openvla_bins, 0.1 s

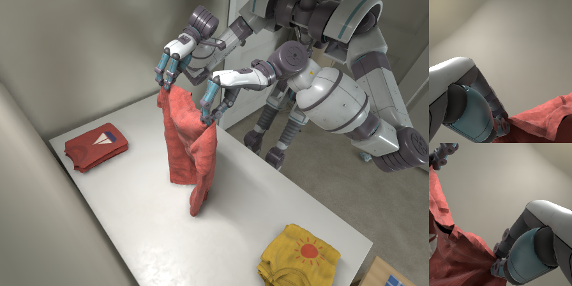R -158 -197 761, -45 83 33, -33 19 -92, 0, tips 22 48 154, 32 64 155, 6 61 153. L -17 -69 611, -50 82 29, 73 22 65, 0, tips 21 -47 153, 26 -64 155, 6 -61 154. Base. Camera 841, 5 -68 -73

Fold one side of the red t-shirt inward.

119 125 118 125 128 130 0 128 128 128 128 128 128 128 128 128 122 126 120 127 124 130 0 128 128 128 128 128 128 128 128 128 128 128 128
